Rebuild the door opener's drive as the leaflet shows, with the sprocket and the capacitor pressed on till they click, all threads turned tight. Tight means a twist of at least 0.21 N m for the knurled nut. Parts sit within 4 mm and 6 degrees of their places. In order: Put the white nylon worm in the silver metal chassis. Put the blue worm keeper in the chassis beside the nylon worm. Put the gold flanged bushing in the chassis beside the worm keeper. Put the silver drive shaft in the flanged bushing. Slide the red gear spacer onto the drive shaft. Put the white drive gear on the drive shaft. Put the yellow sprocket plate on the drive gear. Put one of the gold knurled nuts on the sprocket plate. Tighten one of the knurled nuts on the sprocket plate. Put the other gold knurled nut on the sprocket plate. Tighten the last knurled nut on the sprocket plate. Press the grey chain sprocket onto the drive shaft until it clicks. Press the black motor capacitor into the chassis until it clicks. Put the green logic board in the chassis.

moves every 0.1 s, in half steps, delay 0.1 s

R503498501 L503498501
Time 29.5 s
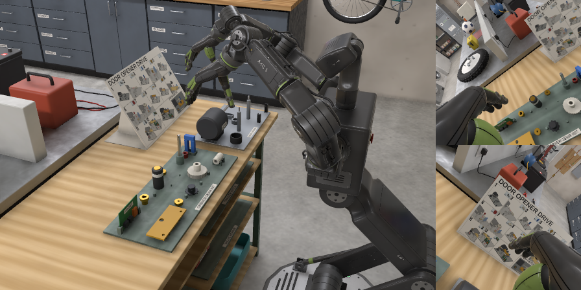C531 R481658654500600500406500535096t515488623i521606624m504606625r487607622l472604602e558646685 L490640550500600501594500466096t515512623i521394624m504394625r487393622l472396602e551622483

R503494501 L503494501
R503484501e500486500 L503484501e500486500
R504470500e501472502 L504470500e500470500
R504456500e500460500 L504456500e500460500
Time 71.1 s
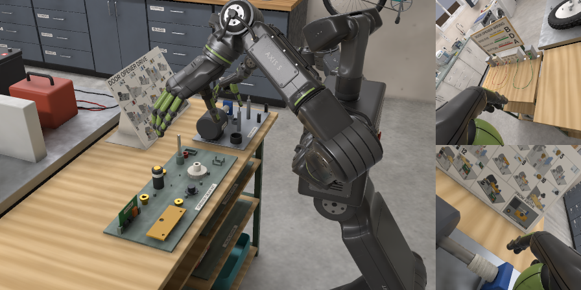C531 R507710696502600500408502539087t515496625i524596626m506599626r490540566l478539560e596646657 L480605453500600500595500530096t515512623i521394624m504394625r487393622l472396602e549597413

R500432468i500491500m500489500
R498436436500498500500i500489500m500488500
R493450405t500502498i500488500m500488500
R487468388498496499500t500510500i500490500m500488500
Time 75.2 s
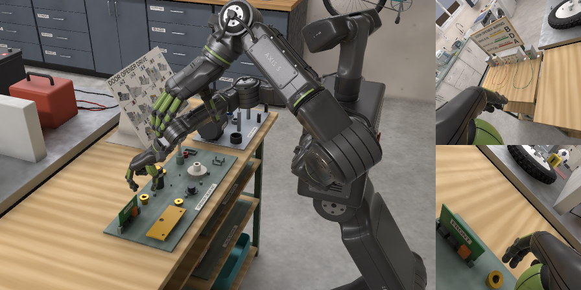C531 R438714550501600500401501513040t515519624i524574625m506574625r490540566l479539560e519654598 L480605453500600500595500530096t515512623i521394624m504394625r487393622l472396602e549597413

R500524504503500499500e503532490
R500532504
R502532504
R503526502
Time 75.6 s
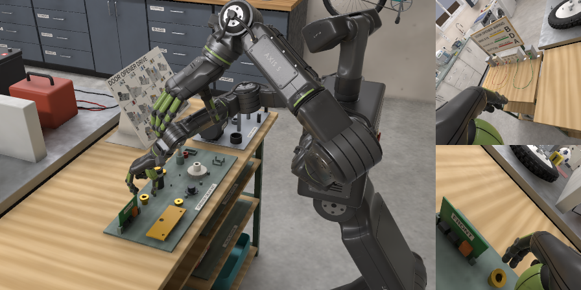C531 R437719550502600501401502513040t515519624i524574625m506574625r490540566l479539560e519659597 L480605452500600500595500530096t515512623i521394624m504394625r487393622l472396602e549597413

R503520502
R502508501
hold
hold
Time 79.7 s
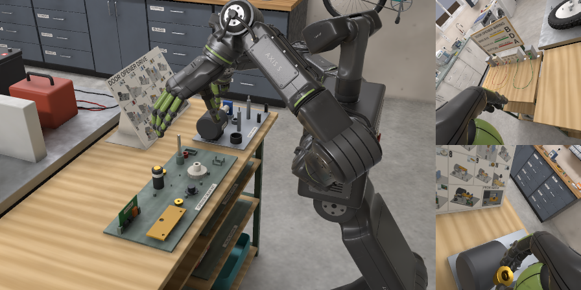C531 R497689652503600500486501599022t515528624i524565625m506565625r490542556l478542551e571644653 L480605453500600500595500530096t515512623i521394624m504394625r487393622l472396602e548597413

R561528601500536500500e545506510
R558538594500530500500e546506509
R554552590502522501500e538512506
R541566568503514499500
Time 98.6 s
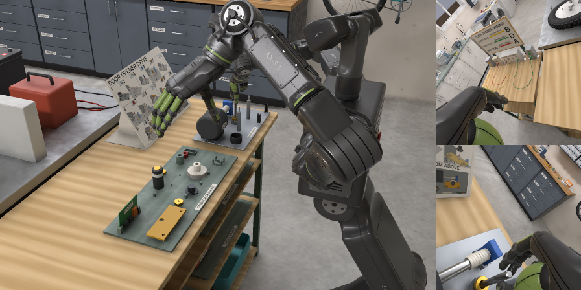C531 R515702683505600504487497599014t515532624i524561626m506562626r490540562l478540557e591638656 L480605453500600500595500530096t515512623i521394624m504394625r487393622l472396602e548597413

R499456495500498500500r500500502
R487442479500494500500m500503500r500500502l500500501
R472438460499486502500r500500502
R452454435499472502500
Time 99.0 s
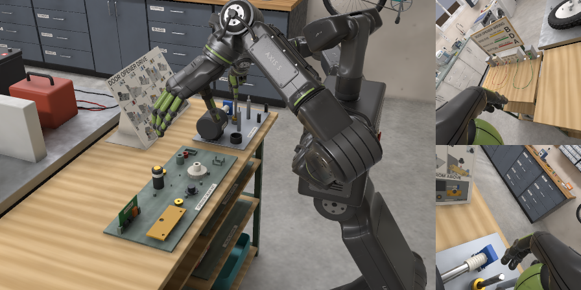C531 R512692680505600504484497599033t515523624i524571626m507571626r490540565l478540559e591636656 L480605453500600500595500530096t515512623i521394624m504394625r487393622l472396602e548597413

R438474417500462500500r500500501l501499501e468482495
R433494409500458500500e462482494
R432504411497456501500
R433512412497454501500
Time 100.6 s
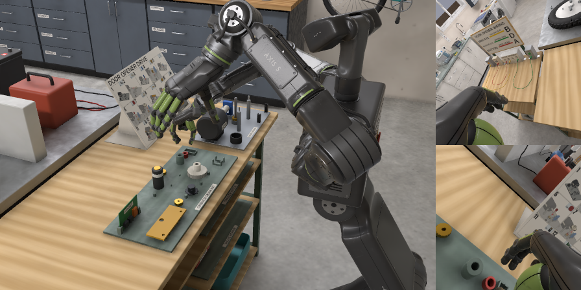C531 R465714619502600501405501531033t515523624i524571626m506571626r490540566l479539560e554641645 L480605452500600500595500530096t515512623i521394624m504394625r487393622l472396602e548597413

hold
hold
hold
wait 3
R502496504
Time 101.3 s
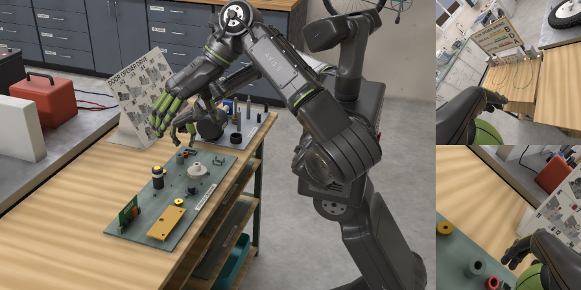C531 R465715619501600501405501531033t515523624i524571626m506571626r490540566l479539560e553643645 L480605453500600500595500530096t515512623i521394624m504394625r487393622l472396602e548597413

hold
hold
hold
R504508500500498500500
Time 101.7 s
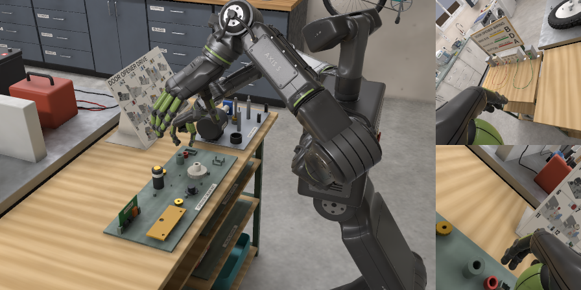C531 R465715620501600501405501531033t515523624i524571626m506571626r490540566l479539560e554643645 L480605453500600500595500530096t515512623i521394624m504394625r487393622l472396602e548597413

R507520500498498499500
R507528500
R504530500
R503530499
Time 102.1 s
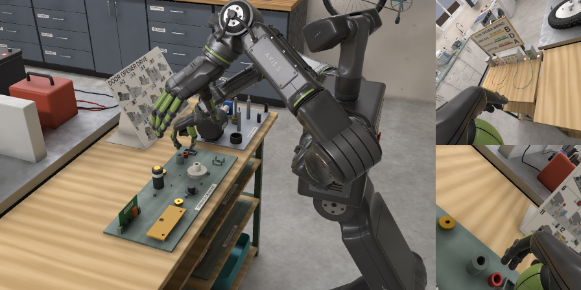C531 R466720620502600500405502530033t515523624i524571626m506571626r490540566l479539560e554645645 L480605453500600500595500530096t515512623i521394624m504394625r487393622l472396602e548597413

R502524501
R502520501
R502514501e493502496
hold
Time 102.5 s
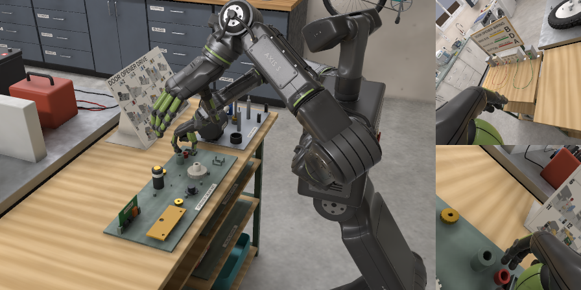C531 R466725620502600500405502530033t515523624i524571626m506571626r490540566l479539560e553648645 L480605453500600500595500530096t515512623i521394624m504394625r487393622l472396602e548597413

hold
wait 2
Rt500505500i500494500m500494500
hold
Rt500505500i500494500m500494500
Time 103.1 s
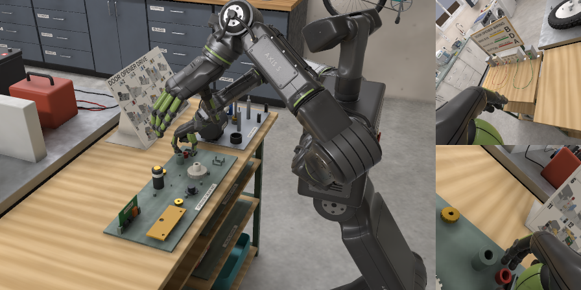C531 R466726620502600500405502530031t515524624i524569626m506569626r490540566l479539560e552647644 L480605453500600500595500530096t515512623i521394624m504394625r487393622l472396602e548597413

Rt500504500i500494500m500494500
Rt500504500i500494500m500494500
Rt500504500i500493500m500494500
Rt500502499i499498499m500498499
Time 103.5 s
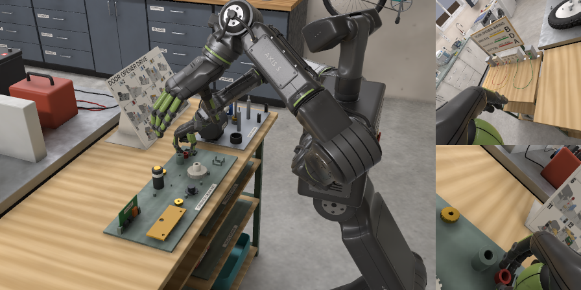C531 R466726620502600500405502530017t515529625i524561626m506561626r490540566l479539560e552647644 L480605453500600500595500530096t515512623i521394624m504394625r487393622l472396602e548597413

Rt501509497i499496498m500497497r500500498l500500498
Rt502516495i499494497m499495496r500500497
Rt501516495m499494497r500500497l501500497
Ri498493498m500493498r500500497
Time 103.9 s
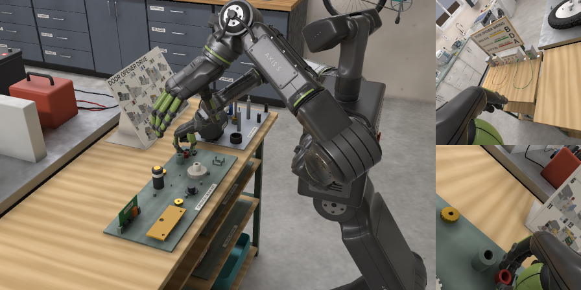C531 R466726620502600500405502530015t515531624i524560625m506560625r490540564l479539558e552647644 L480605453500600500595500530096t515512623i521394624m504394625r487393622l472396602e548597413

Rt501514496i498492498m500493498r500500497l501501497
Rr500500497
Ri499492497r500500497l500500498
Rr500501497l500500498
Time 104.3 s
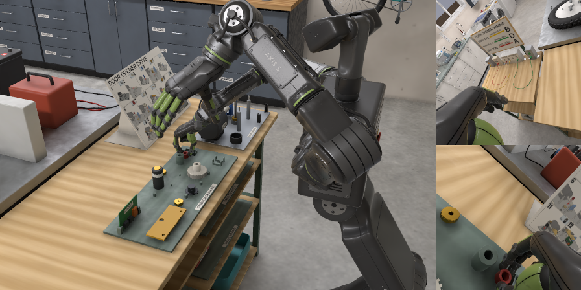C531 R466726620502600500405502530014t515531624i524560626m506560625r490540561l479540555e552647644 L480605453500600500595500530096t515512623i521394624m504394625r487393622l472396602e548597413

R503486499
R503466499
R508442510500504500500r499501498l500501498
R521424524500514500500
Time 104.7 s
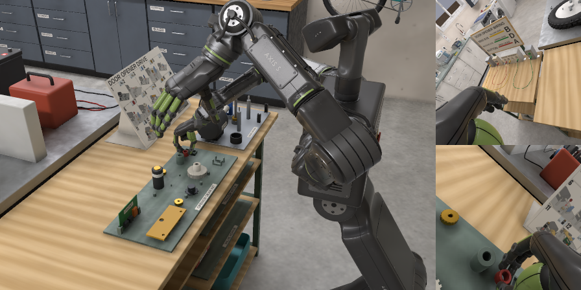C531 R466723619502600500405502530014t515531624i524559625m506560625r490541558l479540553e553646645 L480605453500600500595500530096t515512623i521394624m504394625r487393622l472396602e548597413

R534416541499530502500
R547422558500548500500r500502499l500501499e538462518
R554432569500558500500e536464514
R559440574500562500500e539468513
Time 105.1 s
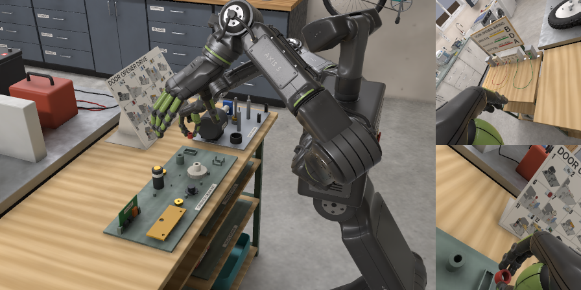C531 R472707628501600500413501549014t515531624i524559625m506560625r490542556l478541551e561639649 L480605453500600500595500530096t515512623i521394624m504394625r487393622l472396602e548597413

R562450576499562497500
R563452579499564497500
R563456581501564498500
R562460583501564498500
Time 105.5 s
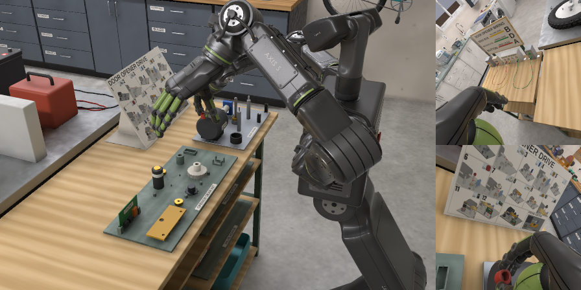C531 R486694646501600500449501586014t515531624i524559625m506560625r490543556l478542551e571633652 L480605453500600500595500530096t515512623i521394624m504394625r487393622l472396602e548597413

R562464583501562498500e525488505
R566470585501564498500e523488504
R566476585500564500500e523492504
R568482586500564500500
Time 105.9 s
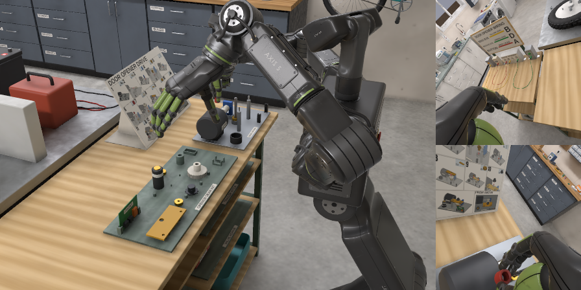C531 R499687664501600500493500600014t515531624i524559625m506560625r490543556l478542551e577631654 L480605453500600500595500530096t515512623i521394624m504394625r487393622l472396602e548597413

R565496582499556497500
R559512577499546497500
R544528559501532498500
R525536533503516499500
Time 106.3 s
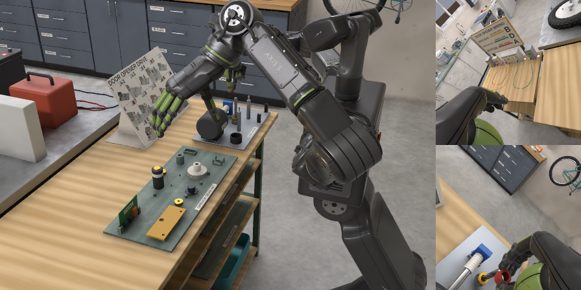C531 R511687679502600499528500596014t515531624i524559625m506560625r490543556l478542551e580633654 L480605453500600500595500530096t515512623i521394624m504394625r487393622l472396602e548597413

R512530512501506498500
R505512503
hold
hold
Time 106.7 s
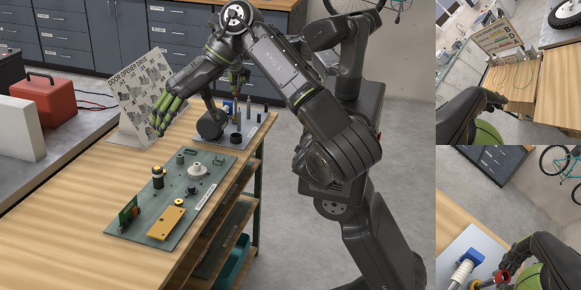C531 R515692684502600500536499593014t515531624i524559625m506560625r490543556l478542551e581635655 L480605453500600500595500530096t515512623i521394624m504394625r487393622l472396602e548597413

hold
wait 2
R499498497
hold
hold
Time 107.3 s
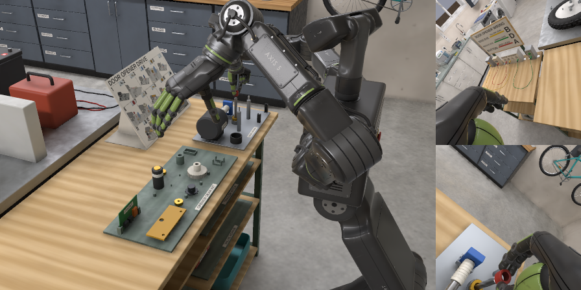C531 R514692684502600500536499593014t515531624i524559625m506560625r490543556l478542551e580635655 L480605453500600500595500530096t515512623i521394624m504394625r487393622l472396602e548597413

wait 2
R502502501501500503500
R502504501
R503506499
R501506498
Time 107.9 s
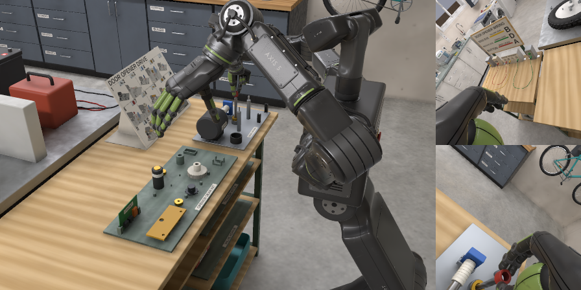C531 R514693684501600500536499593014t515531624i524559625m506560625r490543556l478542551e581636655 L480605453500600500595500530096t515512623i521394624m504394625r487393622l472396602e548597413

R501508498
R500508500
R501508498e498496499
R503506499
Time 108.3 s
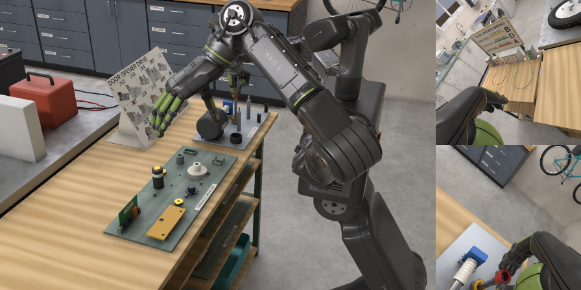C531 R514695684501600500536499593014t515531624i524559625m506560625r490543556l478542551e580636655 L480605453500600500595500530096t515512623i521394624m504394625r487393622l472396602e548597413

R503506499
hold
R501502498
hold
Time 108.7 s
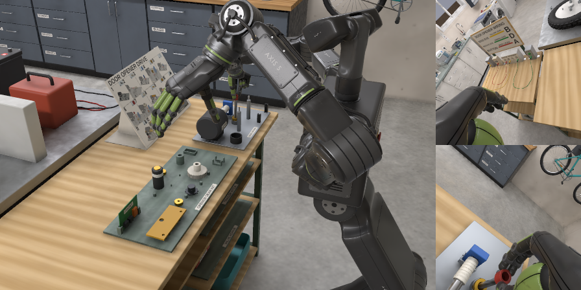C531 R514697684501600500536499593014t515531624i524559625m506560625r490543556l478542551e580636655 L480605453500600500595500530096t515512623i521394624m504394625r487393622l472396602e548597413

hold
hold
R501514498
R500534500
R502550501
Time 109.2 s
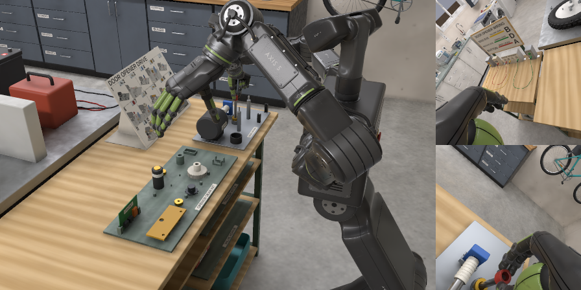C531 R514698684501600500536499593014t515531624i524559625m506560625r490543556l478542551e580637655 L480605453500600500595500530096t515512623i521394624m504394625r487393622l472396602e548597413

R502558501
R503560499
R501554498
R501540498
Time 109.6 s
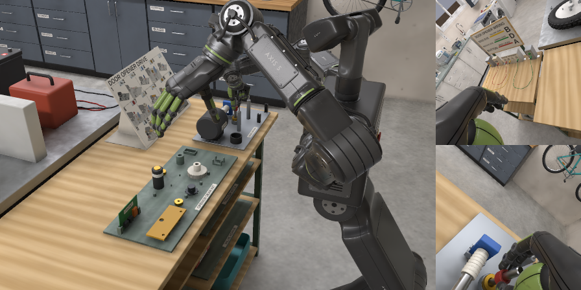C531 R514711684502600500535499593014t515531624i524559625m506560625r490543556l478542551e578641655 L480605453500600500595500530096t515512623i521394624m504394625r487393622l472396602e548597413

R501526498e492502498
R501512498e494496499
Re496500500
hold
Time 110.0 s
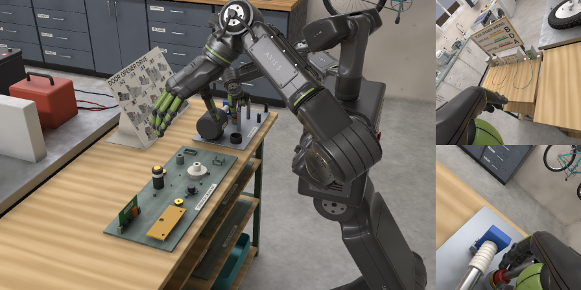C531 R514717684501600500536499593014t515531624i524559625m506560625r490543556l478542551e577643655 L480605453500600500595500530096t515512623i521394624m504394625r487393622l472396602e548597413

hold
Rt500511497i499494498m500495498
R503496499500498500500t500504499i500498499m500498499
Rt500499500i500501500m500501500
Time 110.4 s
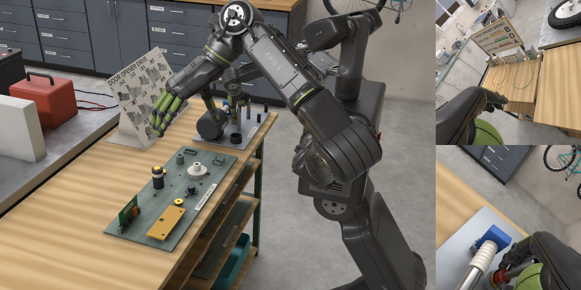C531 R514717684501600500536499593014t515531624i524559625m506560625r490543556l478542551e577643655 L480605453500600500595500530096t515512623i521394624m504394625r487393622l472396602e548597413

Rt500497500i500503500m500503500
Rt500495500i500505500m500505500
Rt500495500i499507500m500507500r500498504l500499504
Rt500498500m500505500l500499503
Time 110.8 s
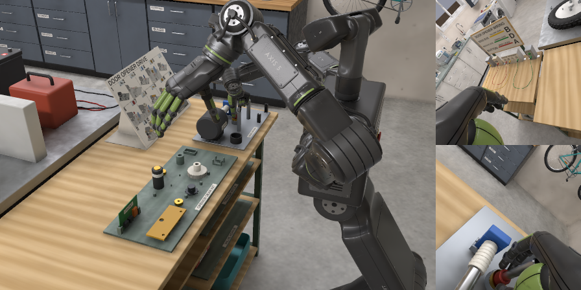C531 R515717684501600500535499594021t515527624i524563625m506563625r490543556l478542551e577643655 L480605453500600500595500530096t515512623i521394624m504394625r487393622l472396602e548597413

Rm500502500r500498506l501498505
R501496498t500497500i500504500m500504500l500500503
R501480498i500504500m500504500r500500504l500500503
R501456498r500500502
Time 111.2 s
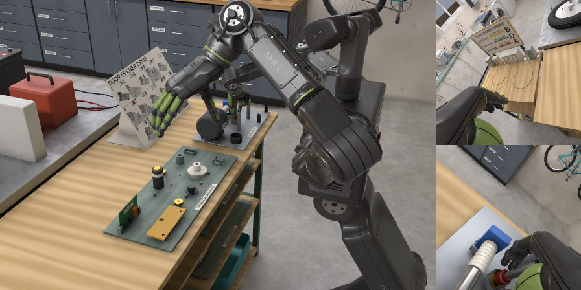C531 R515717684502600500535499594030t515525624i524569625m506569625r490541562l478540556e577643655 L480605453500600500595500530096t515512623i521394624m504394625r487393622l472396602e548597413

R503436499r500500502l500500502
R503426499r500500502l501500501
R502422497l501500501
R500418493500498500500
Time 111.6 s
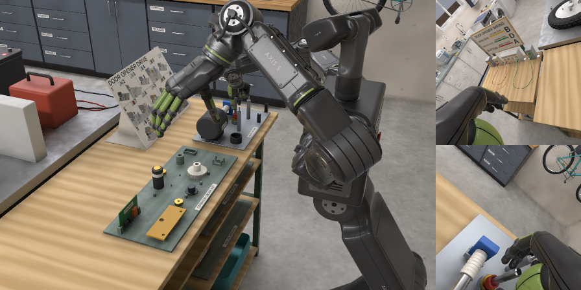C531 R514706684501600500535499594035t514522624i524572625m506572625r490541565l478540558e580639655 L480605453500600500595500530096t515512623i521394624m504394625r487393622l472396602e548597413

R487430462500492500500l500499501e498470496
R473448424500486500500e485472494
R461468396500478500500e475480492
R456486389498470499500e468486491
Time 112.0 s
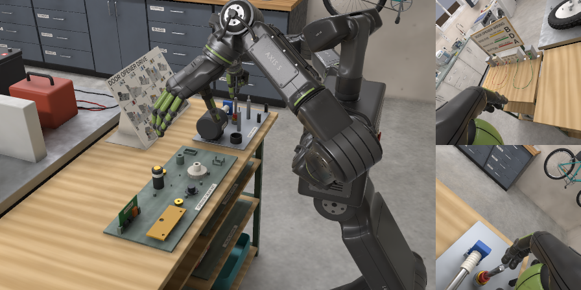C531 R511691676501600500529499596035t514522624i524572625m506572625r490541566l478539559e579634655 L480605453500600500595500530096t515512623i521394624m504394625r487393622l472396602e548597413

R456500386498466499500
R458506387500464500500
R459510388500464500500
R459512388498464499500e445494479
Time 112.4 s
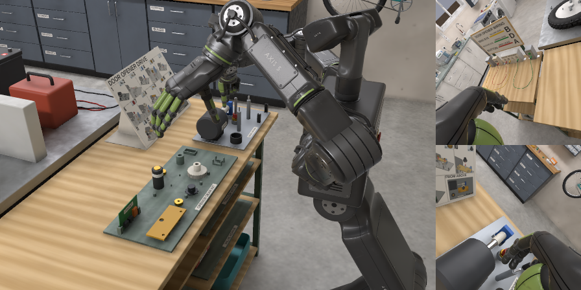C531 R502690652501600501506499600035t514522624i524572625m506572625r490541566l478539559e571632652 L480605453500600500595500530096t515512623i521394624m504394625r487393622l472396602e548597413

R458514390497466501500e441494474
R456518389499466502500e437498470
R459522388500464500500e434504466
R459522388500464500500e433504460
